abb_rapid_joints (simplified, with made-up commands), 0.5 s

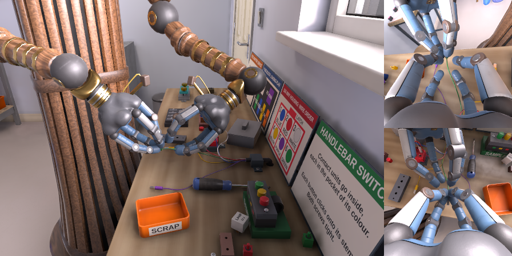R joints -33 -16 9 99 36 -53 82, 467 36 918, 30 60 -74, 40 -78 -47, 6, tips 0 -12 179, 10 1 180, 1 14 181, -12 0 181. L joints -2 5 13 69 51 -100 -7, 484 88 911, -18 -83 -53, -96 2 29, 39, tips 0 29 179, 29 0 179, 0 -29 179, -28 0 179. Torso joints 685. Base. Camera 1070 -254 1275, -75 51 -43, 57 82 -1
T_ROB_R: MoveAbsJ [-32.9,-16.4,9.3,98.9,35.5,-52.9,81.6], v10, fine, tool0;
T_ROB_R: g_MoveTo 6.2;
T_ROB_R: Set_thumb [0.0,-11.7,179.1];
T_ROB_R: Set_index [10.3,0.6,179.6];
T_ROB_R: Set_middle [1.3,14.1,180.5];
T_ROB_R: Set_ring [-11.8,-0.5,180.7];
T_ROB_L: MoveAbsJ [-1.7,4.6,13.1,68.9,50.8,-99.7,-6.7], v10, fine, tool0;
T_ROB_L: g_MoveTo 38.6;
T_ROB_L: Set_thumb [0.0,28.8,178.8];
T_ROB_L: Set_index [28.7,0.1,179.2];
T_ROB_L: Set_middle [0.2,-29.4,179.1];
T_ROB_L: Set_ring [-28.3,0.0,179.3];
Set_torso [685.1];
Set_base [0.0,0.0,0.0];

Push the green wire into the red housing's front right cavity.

T_ROB_R: g_MoveTo 0.0;
T_ROB_R: Set_thumb [0.0,-7.5,176.7];
T_ROB_R: Set_index [4.3,1.4,176.2];
T_ROB_R: Set_middle [-1.6,5.5,176.0];
T_ROB_R: Set_ring [-3.6,2.2,176.2];
T_ROB_L: MoveAbsJ [-2.1,5.3,12.7,66.4,50.6,-97.8,-7.8], v30, fine, tool0;
T_ROB_L: g_MoveTo 19.0;
T_ROB_L: Set_thumb [0.0,19.0,178.9];
T_ROB_L: Set_index [17.5,0.1,178.4];
T_ROB_L: Set_middle [0.2,-18.4,178.3];
T_ROB_L: Set_ring [-17.1,0.0,178.5];
Set_base [0.0,-0.1,0.0];
